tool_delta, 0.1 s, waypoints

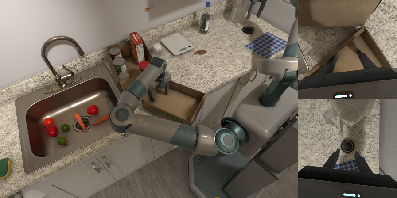R 686 841 1308, 0 100 0, 99 0 17, 62. L -10 949 711, 0 100 0, 88 0 47, 80. Base. Camera 1113, -7 81 59, 100 8 0

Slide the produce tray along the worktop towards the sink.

R500501501499500500499 L499427507500500496501 B500500500
